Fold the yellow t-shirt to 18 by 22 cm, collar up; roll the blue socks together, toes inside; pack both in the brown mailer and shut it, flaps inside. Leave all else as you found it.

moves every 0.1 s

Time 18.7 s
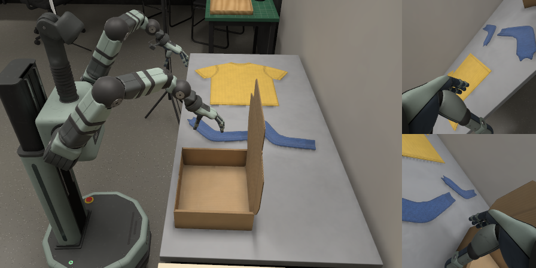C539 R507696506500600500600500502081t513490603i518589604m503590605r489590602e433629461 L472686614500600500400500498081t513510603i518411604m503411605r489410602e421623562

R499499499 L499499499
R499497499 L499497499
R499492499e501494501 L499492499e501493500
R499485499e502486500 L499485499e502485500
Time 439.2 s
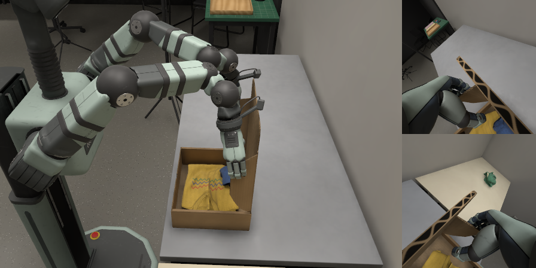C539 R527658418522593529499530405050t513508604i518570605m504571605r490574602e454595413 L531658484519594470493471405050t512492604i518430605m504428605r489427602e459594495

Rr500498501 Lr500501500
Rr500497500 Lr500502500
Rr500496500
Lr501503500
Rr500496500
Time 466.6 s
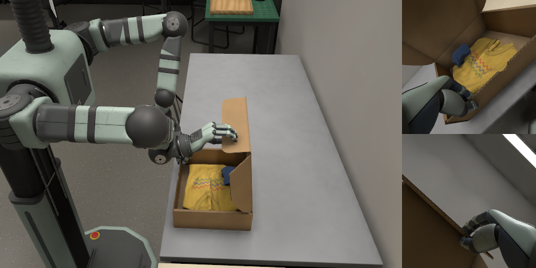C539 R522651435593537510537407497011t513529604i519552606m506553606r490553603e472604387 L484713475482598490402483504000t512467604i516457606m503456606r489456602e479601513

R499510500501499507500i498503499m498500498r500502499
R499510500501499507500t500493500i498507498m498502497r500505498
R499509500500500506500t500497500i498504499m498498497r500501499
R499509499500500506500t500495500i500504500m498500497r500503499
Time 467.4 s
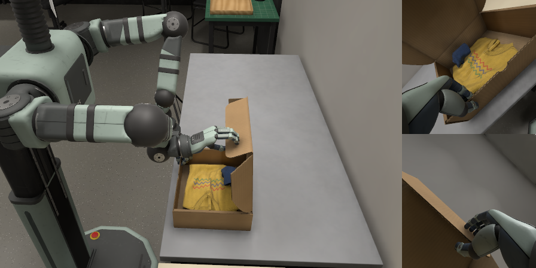C539 R522656436586549511550413497036t512517604i517562605m503567604r490566601e471603386 L484713475482598490402483504000t512467604i516457606m503456606r489456602e479601513

R499506499500501505500t500495500i500506500m500499500r501505500
R499505500500501504500i500506500
R499504500500500504500m500496501r500500501
Ri501500500r499498501
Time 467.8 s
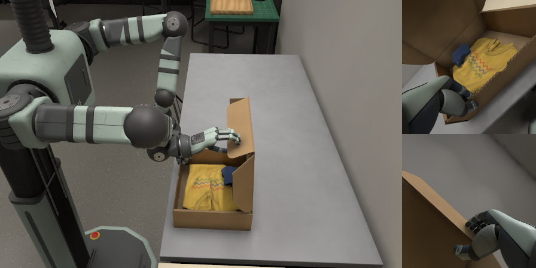C539 R521657435585552511553415496045t512512604i517568605m503572604r490570601e471603386 L484713475482598490402483504000t512467604i516457606m503456606r489456602e479601513

Ri500498500m500492500r499497501
Rm500490500r499496500
Rm500489499
Rm500489499r499496500
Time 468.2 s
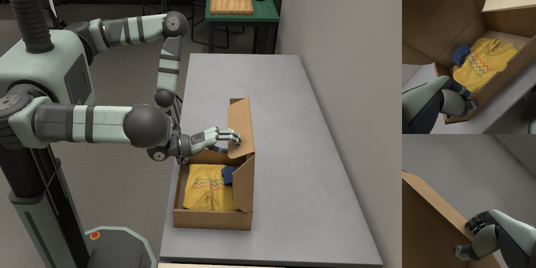C539 R521657435584553511553416497045t512512604i518567605m503571606r489568602e471602386 L484713475482598490402483504000t512467604i516457606m503456606r489456602e479601513

Rm500489499r500497500
Rm501489499
Rm501489498
Rr500501500
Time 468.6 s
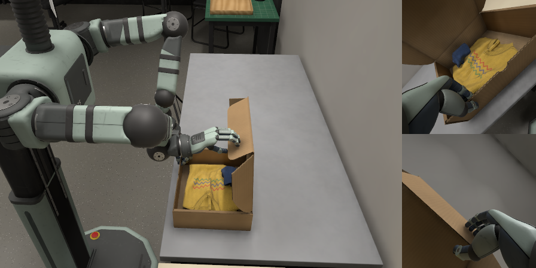C539 R522657435584553511553415497043t512512604i517567605m503568606r489565602e471602386 L484713475482598490402483504000t512467604i516457606m503456606r489456602e479601513

Rm500490498
R498503500t500499500i500502500m500492499r500503500
R497502500501499502500m500493499
R496501500501499503500i500501500m500495499e499500499
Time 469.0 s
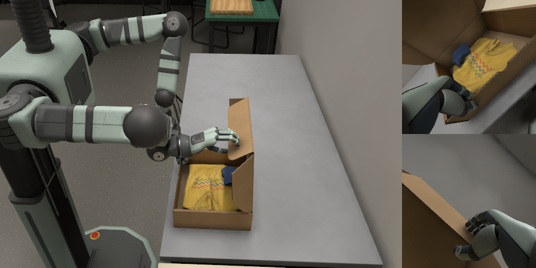C539 R521657435584553512554416496042t512511604i518568605m504565605r489568602e471602385 L484713475482598490402483504000t512467604i516457606m503456606r489456602e479601513

R496497500
R496493500m500497499
R496491501500500502500m499498500
R496489501500500503500m499499500
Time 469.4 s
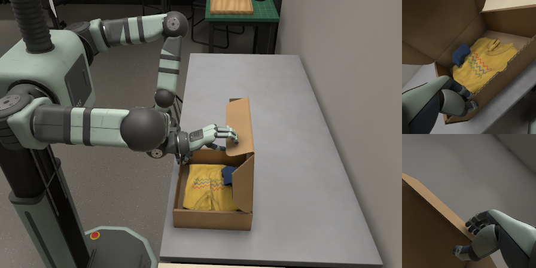C539 R520654435583555512555417496042t512511604i518568605m504564604r489568602e470602382 L484713475482598490402483504000t512467604i516457606m503456606r489456602e479601513

R496488501500500504500m499500500
R496487500500500505500
R495486500501500505500m500501500
R495486501501500505500
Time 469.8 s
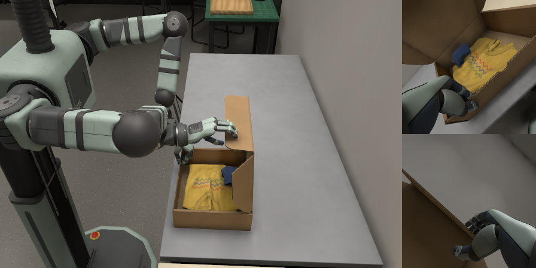C539 R519648435579560512560420496043t512511604i518568605m503565605r489568602e468600376 L484713475482598490402482504000t512467604i516457606m503456606r489456602e479601513

R496491501m500501501e495490493
Rm500501500e497479502
Rm500501500e497476507
Rm500501500e497478508
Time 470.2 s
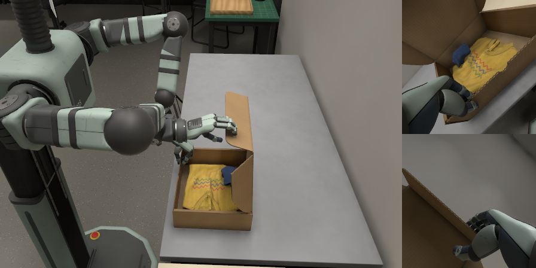C539 R518647435578562513563422495044t512511604i518568605m503567605r489568602e466594374 L484713475482598490402483504000t512467604i516457606m503456606r489456602e479601513

Re498480508
Re498482509
R499500500e499483510
Re499484511
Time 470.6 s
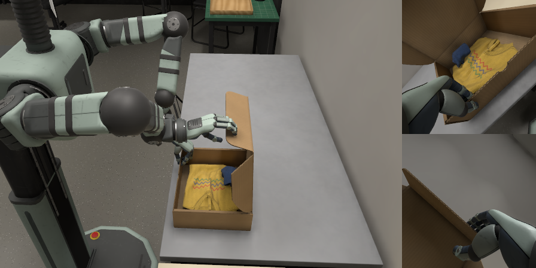C539 R518647435578562513563422496045t512511604i518568605m503568605r489568602e465587377 L484713475482598490402483504000t512467604i516457606m503456606r489456602e479601513

R499499500e498486512
Rm501500500e499488514
Re500490514
Re500491515
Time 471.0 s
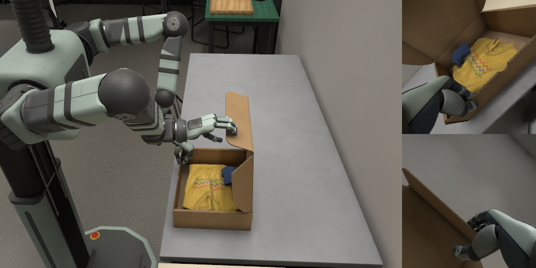C539 R518647435578562513563422496045t512511604i518568605m504568605r489568602e465581382 L484713475482598490402483504000t512467604i516457606m503456606r489456602e479601513

R499499500e501493516
Re501494517 Lt502480491m501504498r501504498
Rm499500500e502497517
Re502498518
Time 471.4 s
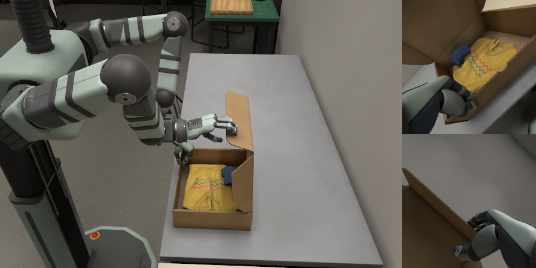C539 R518646435578562513563422496045t512511604i518568605m504569605r489568602e465578390 L484713475482598490402483504000t512467604i516457606m503456605r489456602e479601513

R499499500500501500500e503501519
Re503502520
Re503504521
Rt500499500i500501500e502504522
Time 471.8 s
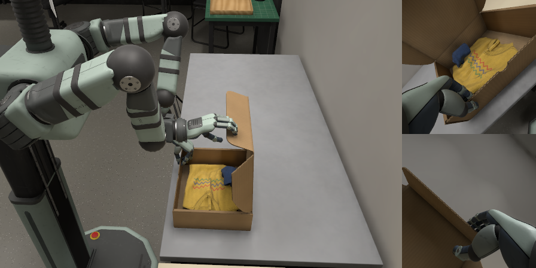C539 R518646436578562512563422496045t512511604i518568605m503569605r489569602e466577400 L484713475482598490402483504000t512467604i516457606m504456605r489456602e479601513

R495497497501498501500t500497500i500503500m500502500r500502500
R491494494503496503500
R488492491504494505500r500502500
R486491490505493506500
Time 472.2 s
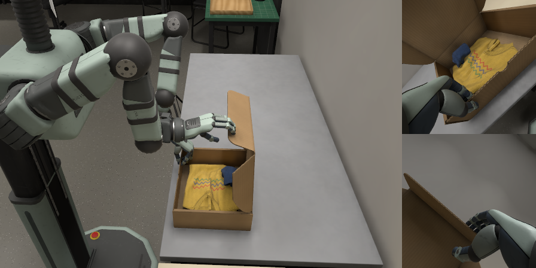C539 R515644434574565519566425497050t512508604i518571605m503571605r489570602e463572403 L484713475482598490402483504000t512467604i516457606m504456605r489456602e479601513

R487493489505492506500
R488495488505492507500e494494515
R490493487505492507500e502501467
R493495482506492507500e496492445
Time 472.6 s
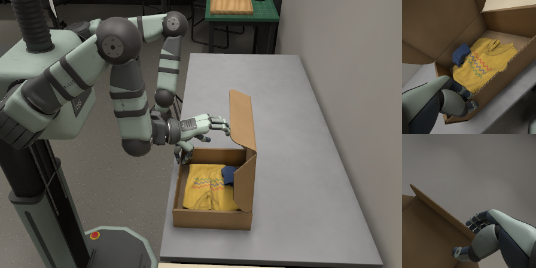C539 R510642430564570532574433500050t512508604i518571605m503571605r489571602e459567403 L484713476482598490402483504000t512467604i516457606m504456605r489456602e479601513

R496498478507491508500e486485455
R496501476508492511500e483485468
R496501475508492512500
R498502474508492512500
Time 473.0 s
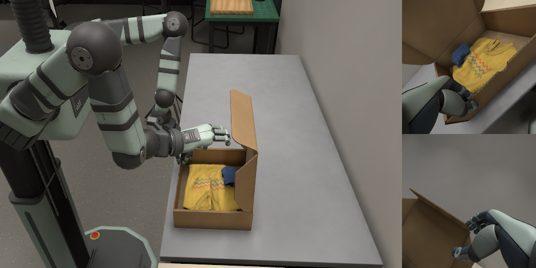C539 R509642420548574547583444503050t512508604i518571605m503571605r489571602e453562386 L484713475482598490402483504000t512467604i516457606m504456605r489456602e479601513

R499504473508492513500
R499504471508491513500
R499504472508491513500
R500505474508491513500
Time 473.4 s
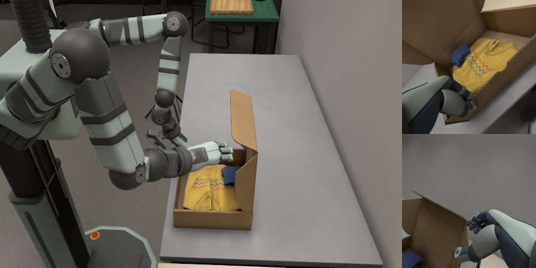C539 R508644407526575561592461508050t512508604i518571605m503571605r489571602e450562378 L484713475482598490402483504000t512467604i516457606m504456605r489456602e479601513

R502506477508492514500 Lt503480491
R504508480507493515500
R508509482507494515500
R512510483507495515500
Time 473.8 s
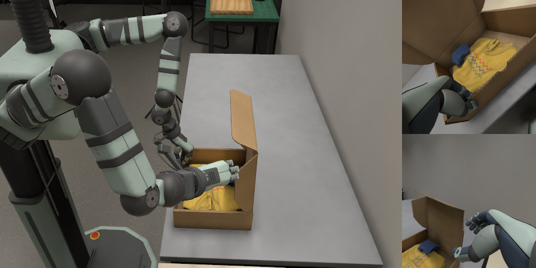C539 R510647398503570571597481515050t512508604i518571605m503571605r489571602e452568370 L484713475482598490402483504000t512467604i516457606m504456605r489456602e479601513

R516512484506495514500
R518513487506495514500
R519513491506496513500
R518512496506496512500
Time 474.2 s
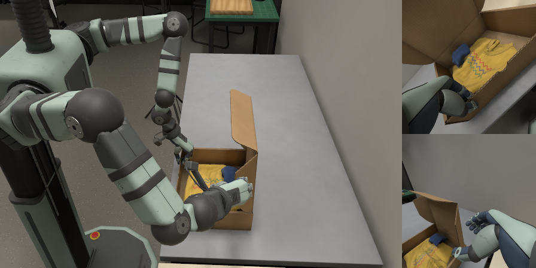C539 R517653392483562577598500521050t512508604i518571605m503571605r489571602e456582363 L484713475482598490402482504000t512467604i516457606m504456605r489456602e479601513

R517511501505496511500
R517511506504497508500
R517511510504499506500
R516510514504499506500
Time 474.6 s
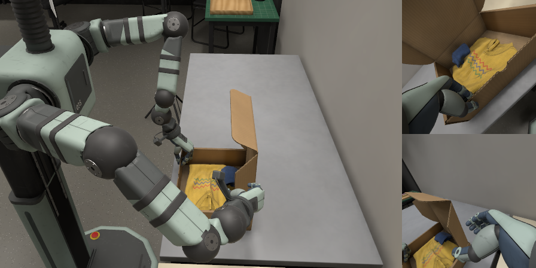C539 R524657393473554580596511526050t512508604i518571605m503571605r489571602e460599361 L484713475482598490402483504000t512467604i516457606m504456605r489456602e479601513

R515509515504499505500
R514509515503499504500
R510506512502499503500
R503502507
